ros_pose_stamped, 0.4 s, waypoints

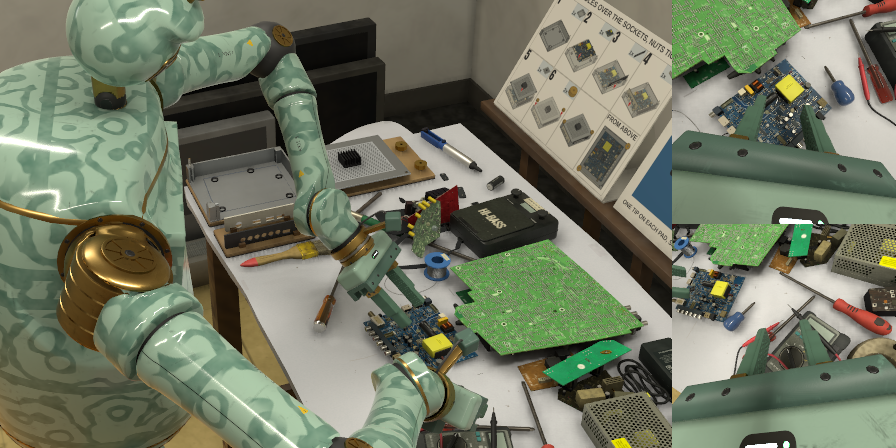R 504 -110 104, 53 53 -67, 71 -71 0, 40. L 483 147 67, 61 -36 -71, -56 -83 -6, 45. Base. Camera 159 -1186 1159, 13 82 -56, 99 -15 0
right_pose: {position: {x: 0.5038, y: -0.1099, z: 0.1037}, orientation: {x: -0.843, y: -0.351, z: -0.376, w: 0.156}}
right_gripper: {position: 0.0397}
left_pose: {position: {x: 0.4826, y: 0.1470, z: 0.0672}, orientation: {x: 0.880, y: -0.282, z: 0.373, w: 0.087}}
left_gripper: {position: 0.0451}
base: {forward: 0.0000, left: 0.0000, turn_left: 0.000}

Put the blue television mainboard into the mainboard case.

right_pose: {position: {x: 0.5036, y: -0.1100, z: 0.1034}, orientation: {x: -0.843, y: -0.351, z: -0.376, w: 0.156}}
left_pose: {position: {x: 0.5075, y: 0.1264, z: 0.0677}, orientation: {x: 0.805, y: -0.465, z: 0.325, w: 0.172}}
left_gripper: {position: 0.0481}
base: {forward: 0.0002, left: -0.0001, turn_left: 0.000}
